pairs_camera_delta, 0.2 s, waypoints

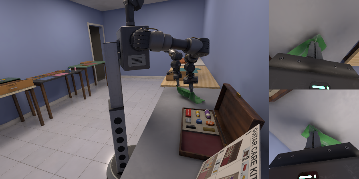R 495 10 1200, 22 91 34, -87 3 50, 3. L 436 -46 1378, 23 91 34, 45 -41 79, 2. Base. Camera 546, -6 -95 -32

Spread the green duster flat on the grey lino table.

R: position x=-34 y=+43 z=+2 rotation rx=-0.5 ry=-1.3 rz=+3.8 grip=-3 | L: position x=-35 y=+43 z=+2 rotation rx=-0.7 ry=-1.3 rz=+3.8 grip=-2 | base forward=+0 left=+0 turn_left=+0.0
